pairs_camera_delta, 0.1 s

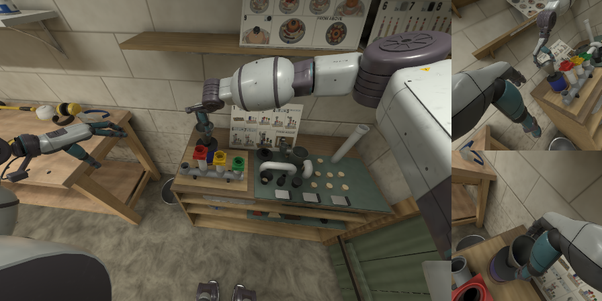R -108 -123 757, 0 65 76, -40 -69 60, 94, tips 21 0 153, 30 115 155, 5 115 154. L -435 -7 562, 24 34 91, -54 83 -17, 119, tips 21 14 152, 30 -130 154, 6 -130 154. Base. Camera 755, 0 -66 -75

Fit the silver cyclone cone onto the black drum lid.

R: position x=+0 y=+0 z=+0 rotation rx=-0.1 ry=+0.1 rz=+0.1 grip=+15 thumb thumb_x=+0 thumb_y=-9 thumb_z=+0 index index_x=+0 index_y=+7 index_z=+0 middle middle_x=+0 middle_y=+8 middle_z=+0 | L: position x=+0 y=+0 z=+0 | base forward=+0 left=+0 turn_left=+0.0
